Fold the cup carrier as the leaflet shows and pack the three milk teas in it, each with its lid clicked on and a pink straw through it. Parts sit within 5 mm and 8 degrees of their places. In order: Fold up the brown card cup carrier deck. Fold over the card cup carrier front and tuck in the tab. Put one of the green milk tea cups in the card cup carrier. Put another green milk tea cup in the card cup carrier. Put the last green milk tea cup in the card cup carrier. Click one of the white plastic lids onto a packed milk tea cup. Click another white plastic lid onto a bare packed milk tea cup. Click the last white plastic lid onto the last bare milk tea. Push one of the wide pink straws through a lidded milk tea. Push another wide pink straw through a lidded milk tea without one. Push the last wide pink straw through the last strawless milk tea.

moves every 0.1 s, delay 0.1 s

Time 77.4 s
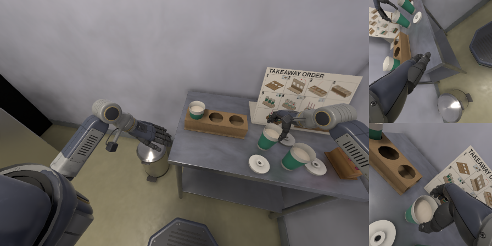C550 R597629347500600500495500600080t515501624i521595625m504596625r487596622l472597606e620585246 L456636334481597515402482495029t556396574i527357597m505347601r482355597l460377585e398611272

R500504499t500504500i500499500m500500501r500495500l500495502
Rt501512500i500498501m500501500l500498501
Rt501522500i500496501m500502500
R499499499t501522499i500491501m500496499
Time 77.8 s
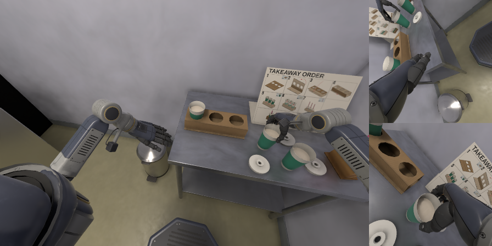C550 R597632347500600500495500600075t515503624i521593625m504593626r487588622l472590609e619587245 L456636334481597515402482495029t556396574i527357597m505347601r482355597l460377585e398611272

Rt500518500i500488501m500494500
Rm500493500
Rt501516499
hold
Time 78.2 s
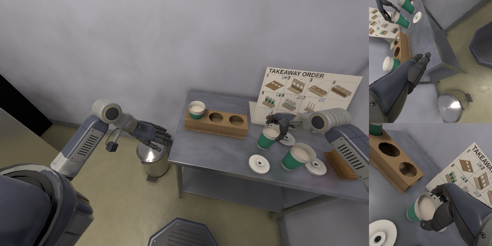C550 R597632347500600500495500600071t514507625i521593626m504593625r487589622l472590609e619587245 L456636334481597515402482495029t556396574i527357597m505347601r482355597l460377585e398611272

R500498499
R499491499
R499480500e504487504
R495467502500499500500e505480508
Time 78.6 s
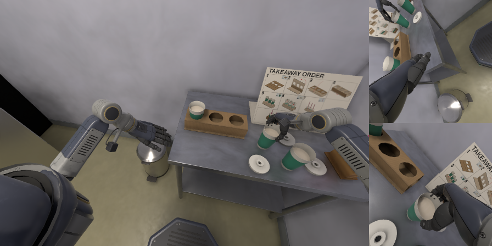C550 R597631347500600500495500600069t515508625i521592626m504592626r487589622l472590609e619586245 L456636334481597515402482495029t556396574i527357597m505347601r482355597l460377585e398611272

R489460505500498500500e503480514
R479460511500497500500e500480522
R470466517500496500500e496480530
R463478521500495500500e492485532
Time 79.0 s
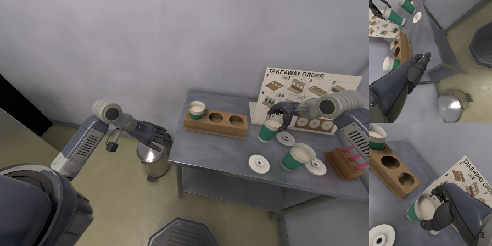C550 R592616350500600500492500600068t515509625i521592626m504592626r487589622l472590609e620578251 L456636334481597515402481495029t556396574i527357597m505347601r482355597l460377585e398611272

R459489523501494500500e487491535
R457495524501494500500e484494535
R457497524500494500500e481495535
R457498523500494500500e478496535
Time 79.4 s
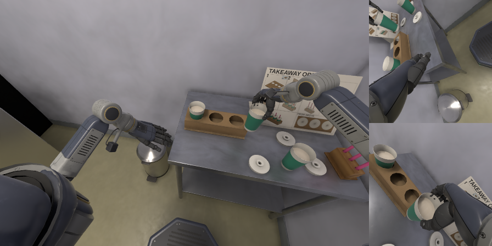C550 R575610360500600500483500599068t515509625i521592626m504592626r487589622l472590609e615573265 L456636334481597515402481495029t556396574i527357597m505347601r482355597l460377585e398611271

R457498523501494500500e476495534
R458498524501494500500e474496532
R458498524501494500500e471497531
R459498522501495500500e470495529
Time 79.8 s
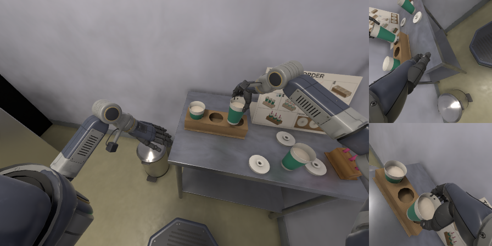C550 R556610371500600499474501597068t515509625i521592626m504592626r487589622l472590609e605571280 L456636333481597515402482495029t556396574i527357597m505347601r482355597l460377585e398611271

R463499520501495500500
R474504514501496500500
R485508507
R495506501
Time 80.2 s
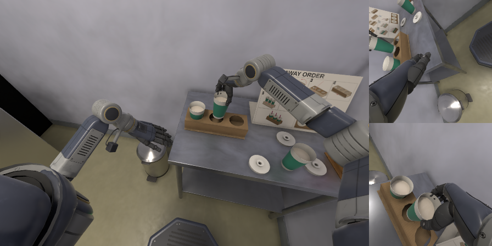C550 R541611380500600500467500594068t515509625i521592626m504592626r487589622l472590609e594570290 L456636333481597515402482495029t556396574i527357597m505347601r482355597l460377585e398611271

R500501499
hold
hold
hold
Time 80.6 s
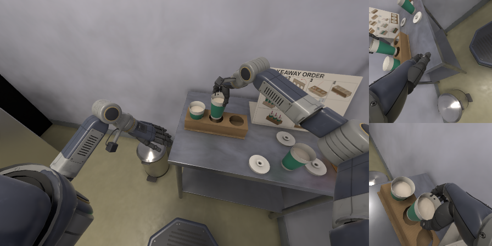C550 R539613381500600500467500594068t515509625i521592626m504592626r487589622l472590609e592571291 L456636333481597515402482495029t556396574i527357597m505347601r482355597l460377585e398611271

hold
R501510496
R502522494
R502531495e500516496
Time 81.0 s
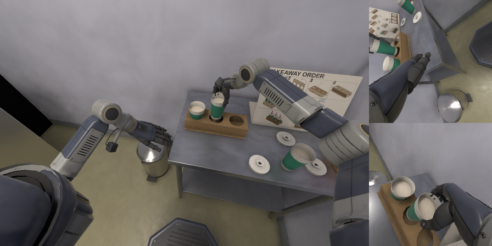C550 R540615380500600500467500594068t515509625i521592626m504592626r487589622l472590609e593572291 L456636333481597515402482495029t556396574i527357597m505347601r482355597l460377585e398611271

R501533497e498515497
R500527498e497512498
R500518498i498490500m501496499e497509499
R500508498e498505500
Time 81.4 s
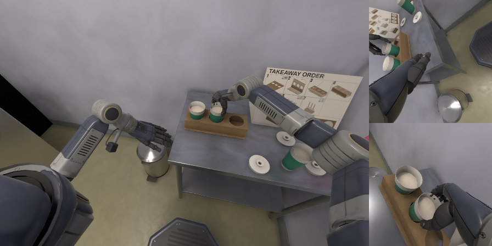C550 R540629379500600500467500594068t515509625i521592626m504592626r487589622l472590609e592579289 L456636333481597515402482495029t556396574i527357597m505347601r482355597l460377585e398611271

hold
hold
R500499499
hold
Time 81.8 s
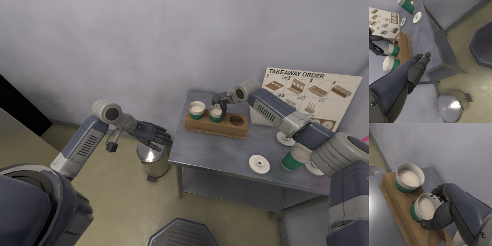C550 R540631379500600500467500594068t515509625i520592625m504592625r487589622l472590609e592580289 L456636333481597515402482495029t556396574i527357597m505347601r482355597l460377585e398611271

hold
Rt500507499i500495500m500498500
R500498499t500499500i500500501m500499500
R500497499t500499500i500502500m500502500r500502500l500501499
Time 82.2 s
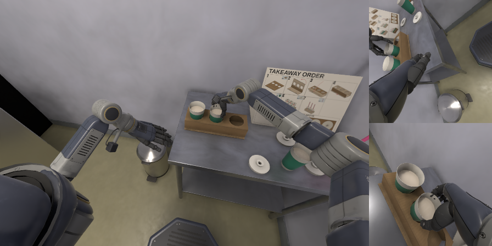C550 R540631379500600500467500594068t515509625i520592625m504592625r487589622l472590609e592580289 L456636333481597515402482495029t556396574i527357597m505347601r482355597l460377585e398611271

R500494499t500498500i500503500m500503500r500503500l500503499
R501482498t500498500i500504500m500504500r500505500l500504498
R505473495t500490500i500507500m500508500r500509500l500507497
R518477485500503500500t501483499i500511499m500513500r500512500l499512494
